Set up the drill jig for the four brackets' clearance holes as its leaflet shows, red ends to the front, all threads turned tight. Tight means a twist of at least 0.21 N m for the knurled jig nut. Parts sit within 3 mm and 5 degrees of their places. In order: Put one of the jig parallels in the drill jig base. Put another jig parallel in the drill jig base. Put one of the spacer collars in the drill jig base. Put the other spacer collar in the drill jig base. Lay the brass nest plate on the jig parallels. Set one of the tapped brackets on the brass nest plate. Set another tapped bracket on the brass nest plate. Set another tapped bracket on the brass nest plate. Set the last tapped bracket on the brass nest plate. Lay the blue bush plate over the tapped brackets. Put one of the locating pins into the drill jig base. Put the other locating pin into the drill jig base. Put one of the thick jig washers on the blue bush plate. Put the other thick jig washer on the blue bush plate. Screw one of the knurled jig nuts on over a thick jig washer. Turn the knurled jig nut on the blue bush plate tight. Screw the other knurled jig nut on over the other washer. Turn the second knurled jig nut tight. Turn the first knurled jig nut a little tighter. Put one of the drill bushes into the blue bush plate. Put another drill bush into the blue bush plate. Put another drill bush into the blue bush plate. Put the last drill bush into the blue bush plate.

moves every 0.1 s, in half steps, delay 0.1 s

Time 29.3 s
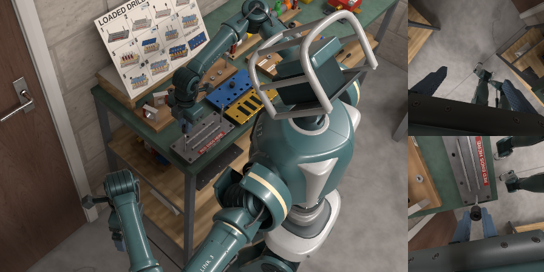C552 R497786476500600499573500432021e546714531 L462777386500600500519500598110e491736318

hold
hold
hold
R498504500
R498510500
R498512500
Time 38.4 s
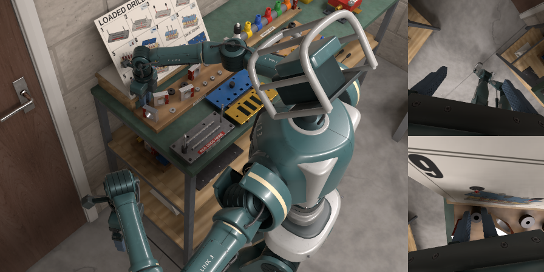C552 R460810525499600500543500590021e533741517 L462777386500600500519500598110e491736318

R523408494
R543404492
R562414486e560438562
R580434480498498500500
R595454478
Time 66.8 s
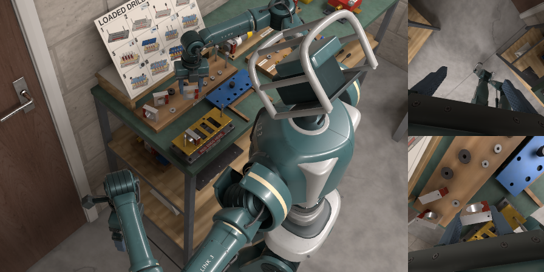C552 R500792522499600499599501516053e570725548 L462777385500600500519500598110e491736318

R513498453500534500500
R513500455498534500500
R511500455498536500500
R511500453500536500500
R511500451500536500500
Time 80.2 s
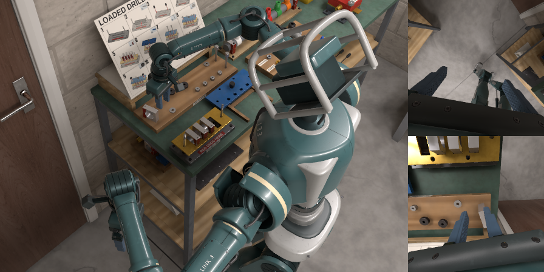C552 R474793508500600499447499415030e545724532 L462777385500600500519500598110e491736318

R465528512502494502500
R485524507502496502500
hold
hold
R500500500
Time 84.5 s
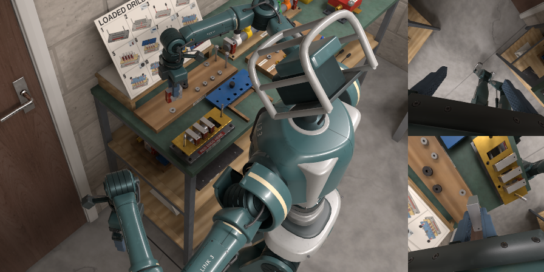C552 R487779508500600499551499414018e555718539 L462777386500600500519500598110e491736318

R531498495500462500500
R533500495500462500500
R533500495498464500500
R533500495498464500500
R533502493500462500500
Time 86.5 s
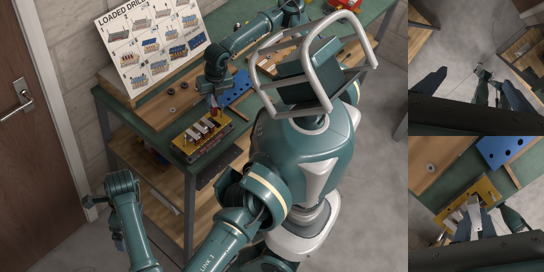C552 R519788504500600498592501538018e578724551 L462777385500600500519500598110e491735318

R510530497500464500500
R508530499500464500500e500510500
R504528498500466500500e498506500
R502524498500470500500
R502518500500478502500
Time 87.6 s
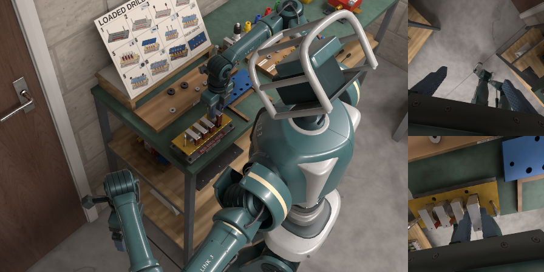C552 R521798503500600498568502574018e578729551 L462777386500600500519500598110e491736318

R500508500
R500508500502500500500
R500508498
R500510498
R500510500
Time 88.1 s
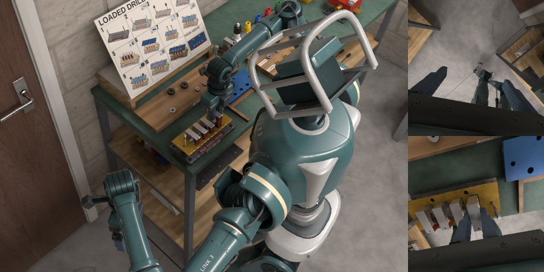C552 R521801503499600499568501574018e578730551 L462777385500600500519500598110e491736318

R500510500
R500510500
R500508500
R500508500
R500510500
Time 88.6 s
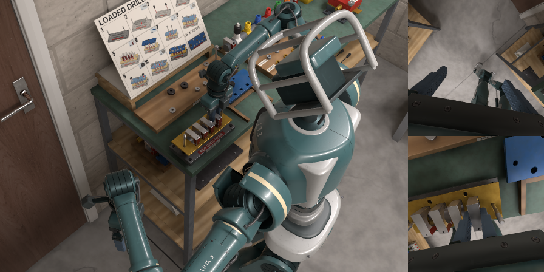C552 R521803503499600499568501574018e577731551 L462777386500600500519500598110e491736318

R500510500
R500508500
R500508500
hold
hold
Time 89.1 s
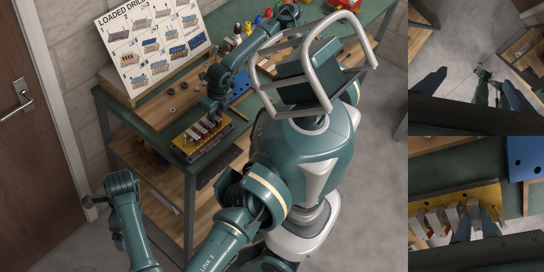C552 R521806503499600499568501574018e577732551 L462777385500600500519500598110e491736318

R500502500500502500510
R500502500500502500506
hold
hold
R500496500
R500480500
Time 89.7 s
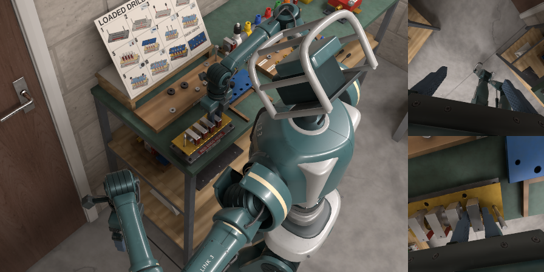C552 R521806503499600499568501573024e577733551 L462777385500600500519500598110e491736318

R502458502
R505434511
R510418523500500498511
R517422546e553462509
R525438567e567474509
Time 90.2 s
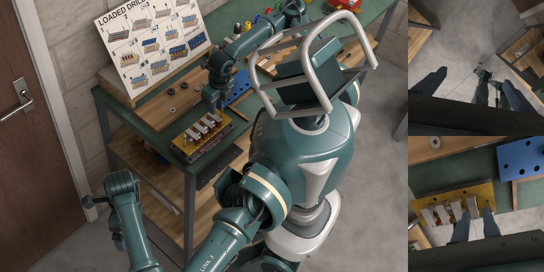C552 R522792505500600499568501573027e581727552 L462777385500600500519500598110e491736318

R534464584e580490508
R537490592500500500500
R537508594
R537518594
R537528594
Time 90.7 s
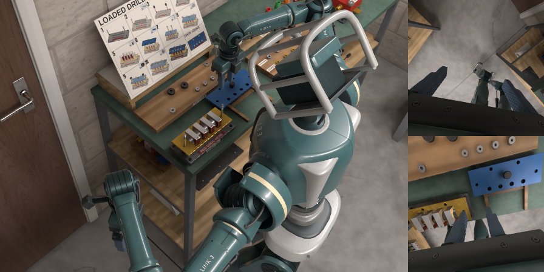C552 R531784528499600499568501573035e602725554 L462777385500600500519500598110e491736318

R533536588
R529546573
R521552554500502500500
R511546533
R505534515
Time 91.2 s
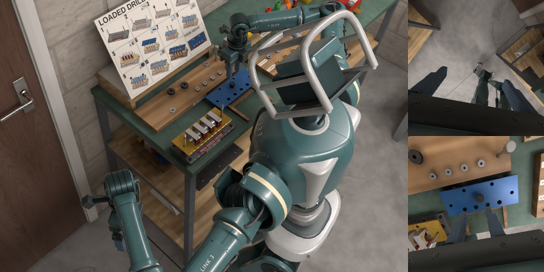C552 R538795550500600499569501573035e613730553 L462777386500600500519500598110e491736318

R502518502502500500500
hold
hold
hold
R500510500
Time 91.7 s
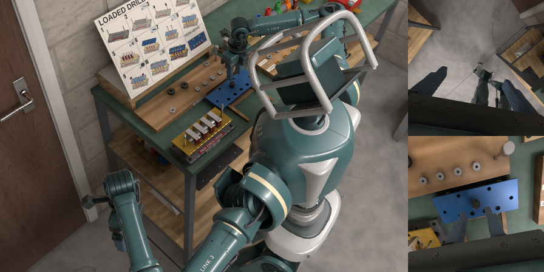C552 R539800552500600500569501573035e613732553 L462777385500600500519500598110e491736318

R498522500e494498499
R498536500
R498544502
R502546502
R500538500
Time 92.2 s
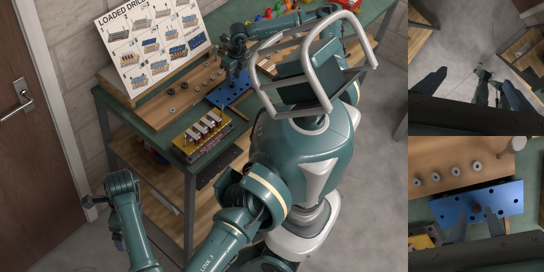C552 R539807552500600499569501573035e612733553 L462777385500600500519500598110e491736318

R500526500
R500516500
R500508500
hold
hold
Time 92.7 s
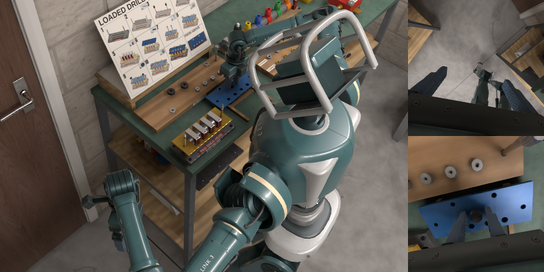C552 R539814552499600499569501573035e610734553 L462777385500600500519500598110e491736318

R500500500500500500477
hold
hold
hold
hold
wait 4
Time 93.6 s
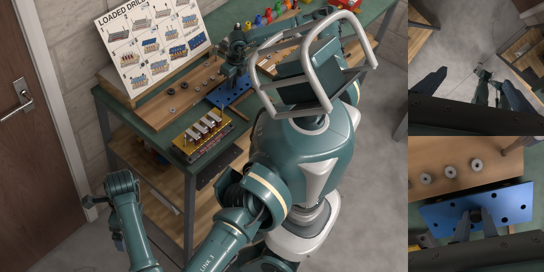C552 R539814552499600499569501573021e610735553 L462777385500600500519500598110e491736318

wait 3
R500478500
R498454498
R495424491
R492404483
R485398472
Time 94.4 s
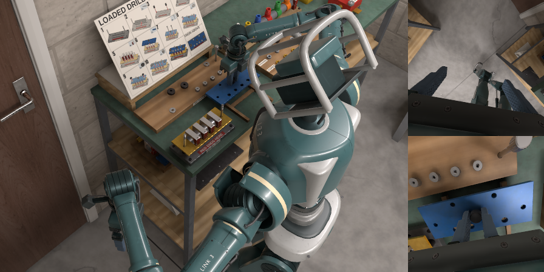C552 R539805551500600500569501573021e612732553 L462777386500600500519500598110e491736318

R476406457e480470502
R468422438e465470504
R460440423e451474505
R455464413e437478504
R451480409e428480501
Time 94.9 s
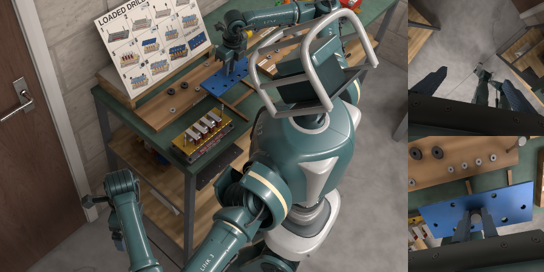C552 R532782537500600500569501572021e605725554 L462777386500600500519500598110e491735318

R449490406e418480496
R449496406e412484491
R449500404e411490487
R449502406e409494481
R456510415e416496475
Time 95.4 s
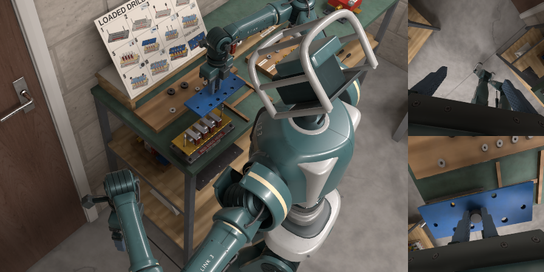C552 R519780511500600500569500572021e582721552 L462777386500600500519500598110e491735318

R463518430e428500475
R475524453e453506483
R488522477e477510492
R497512494e494508499
hold
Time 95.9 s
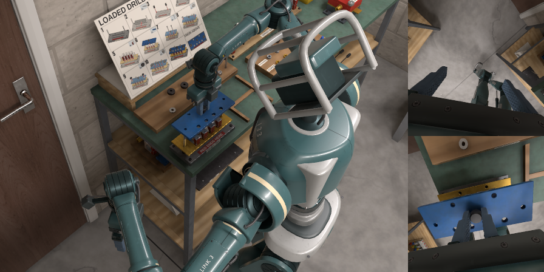C552 R511786495500600499569501573021e566722546 L462778385500600500519500598110e491736318

hold
hold
R500498500
R500502500
R500506500
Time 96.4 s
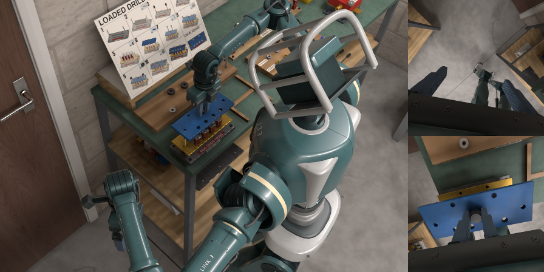C552 R510787495500600499569501573021e565722546 L462777386500600500519500598110e491735318

R502508500
R502508500
R500506500
R500506500
R500506500
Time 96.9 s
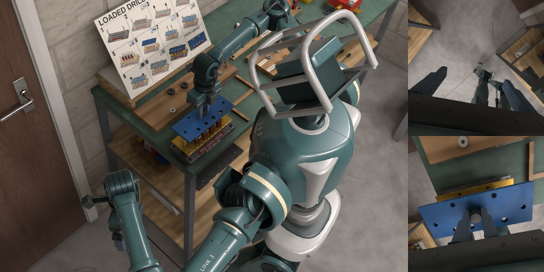C552 R510789495500600499569501573021e565724546 L462777386500600500519500598110e491735318

R500506500
R500504500
hold
hold
hold
R500506498
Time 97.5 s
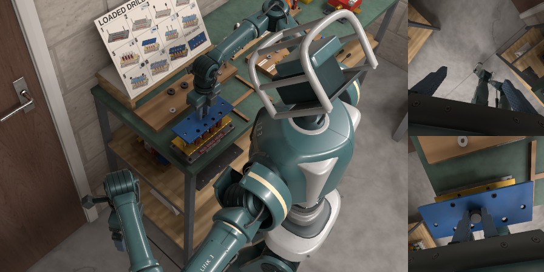C552 R510791495500600499569501573021e565725546 L462777386500600500519500598110e491735318

R500516498
R500522500
R500522500
R500516500
R500506500
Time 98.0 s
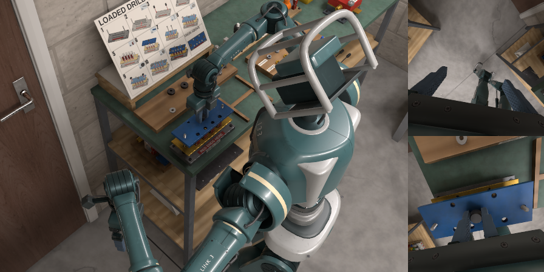C552 R510796495500600499569501573021e564727546 L462777386500600500519500598110e491735318

R500500500
hold
hold
R500500500500500500510
R500500500500500500508
hold
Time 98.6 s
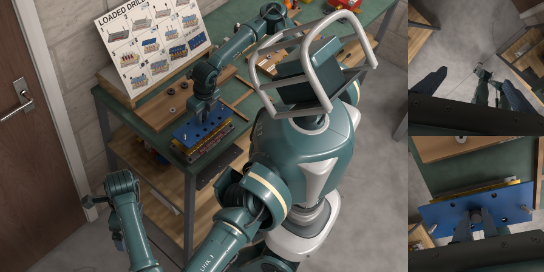C552 R510797495500600499569501573021e564728546 L462777386500600500519500598110e491735318

hold
R500496500
R502480502
R503460510e516474506
R508450539500504500500e537472514
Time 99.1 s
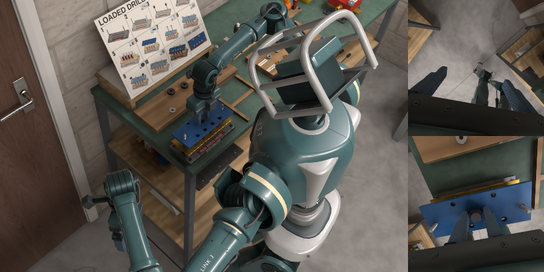C552 R510795495500600499569501573029e565727546 L462777386500600500519500598110e491735318

R513450572500510500500e556478520
R516466594498512500500e566488521
R517482606500512500500
R517494608500514500500
R519498609500514498500
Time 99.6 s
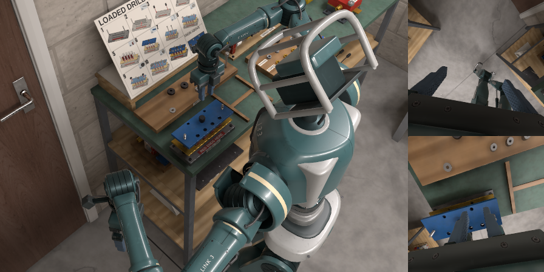C552 R513785515499600499574502567029e580722551 L462777386500600500519500598110e491736318

R519500610500512498500
R517500610500512500500
R517500608502514500500
R517500608502514498500e522502502
R517500608500512498500e512500501
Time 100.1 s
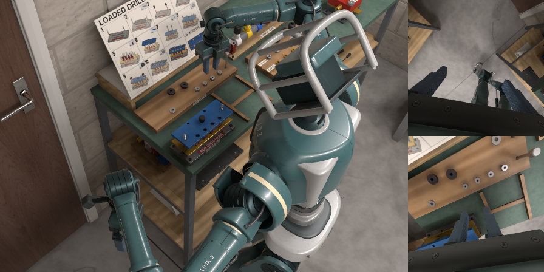C552 R518785545500600499582501557029e593725554 L462777386500600500519500598110e491736318

R517500608500512500500e506502501
R517502606502514500500e500504500
R517504606502514500500e494506499
R514512596500512500500e480506500
R512522584500510500500
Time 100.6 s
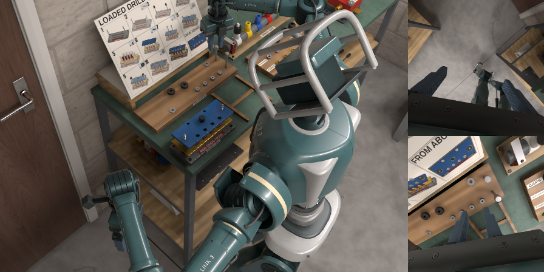C552 R522785575500600499589500546029e594726554 L462777385500600500519500598110e491736318

R506526555502506500500
R502526524502504500500
R499516508
hold
hold
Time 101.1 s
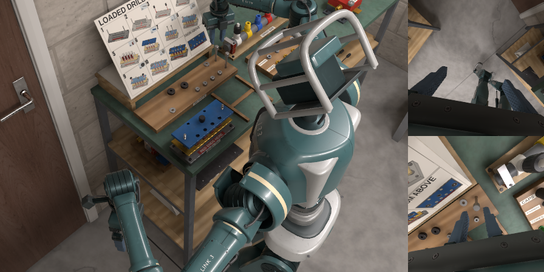C552 R524791589500600499591500541029e589729554 L462777385500600500519500598110e491735318

hold
hold
R502510500
R504524500
R504534500
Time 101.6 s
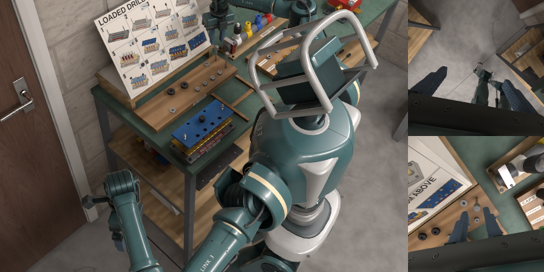C552 R524792589500600499591500541029e589729554 L462777385500600500519500598110e491735318

R502536500
R500530500
R498518500
R500508500
R500502500
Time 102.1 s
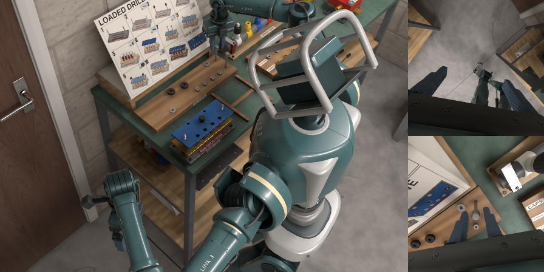C552 R524800589500600499591500541029e589732554 L462777386500600500519500598110e491735318

R500500500500502502479
hold
R500500500500500500500
hold
hold
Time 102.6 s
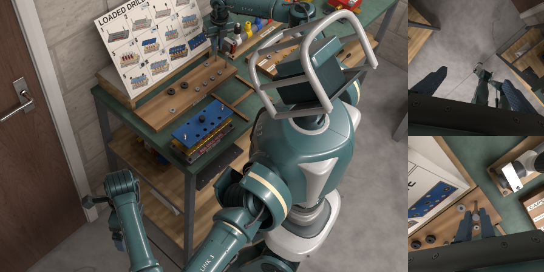C552 R524800589499600499592501540015e589732554 L462777385500600500519500598110e491735318

hold
R500500500500500500494
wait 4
R500478500
R500454500
R499428494
R496410483
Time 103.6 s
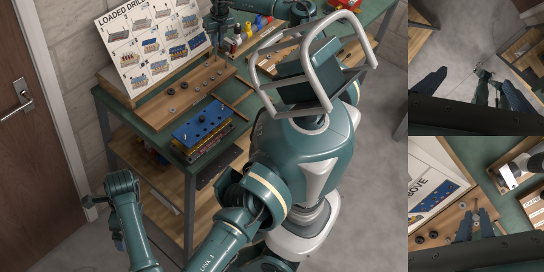C552 R524794588500600499592501540014e590730554 L462777386500600500519500598110e491735318

R492408463
R486416442
R479432426500498500500e504464496
R475448413e500470496
R472464403
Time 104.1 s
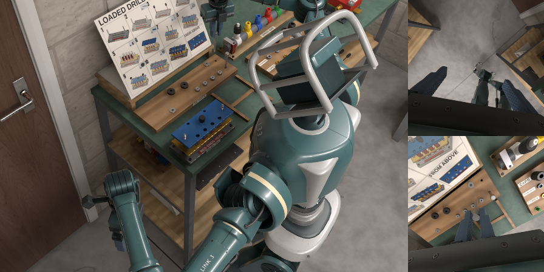C552 R520771574499600500591501541014e593721553 L462777386500600500519500598110e491736318

R472476401498498500500
R470486398
R470492398500498500500
R470496396
R470498396498498500500e463482490
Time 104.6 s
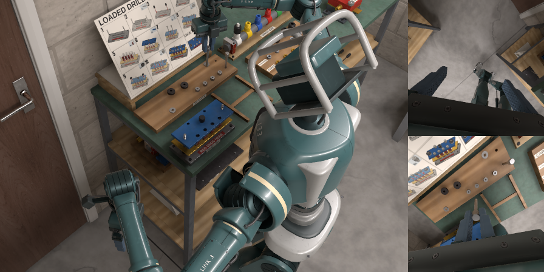C552 R513766546499600500591501542014e589718552 L462777386500600500519500598110e491735318

R470500396498498500500e455482487
R472500399
R470502396500498500500
R470502398
R470506396498498500500
